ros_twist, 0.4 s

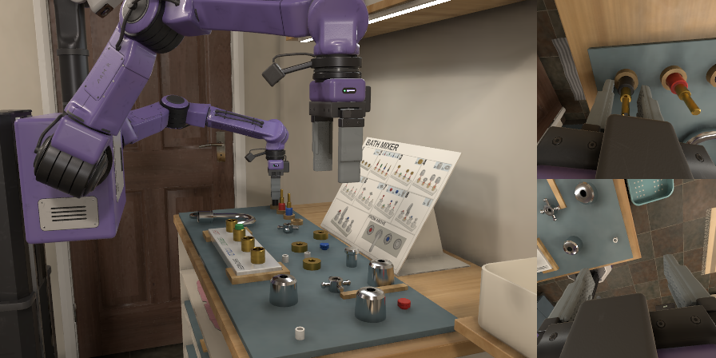R 466 -504 291, 0 0 -100, 0 -100 0, 94. L 597 402 60, 0 0 -100, -19 -98 0, 33. Base. Camera 226 -1140 395, 22 96 -17, 98 -22 -1

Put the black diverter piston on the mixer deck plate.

right_twist: {linear: {x: 0.000, y: 0.000, z: 0.000}, angular: {x: 0.00, y: 0.00, z: 0.00}}
right_gripper: {position: 0.094}
left_twist: {linear: {x: 0.001, y: 0.000, z: 0.002}, angular: {x: 0.00, y: 0.00, z: 0.00}}
left_gripper: {position: 0.000}
cmd_vel: {linear: {x: 0.000, y: 0.000}, angular: {z: 0.000}}
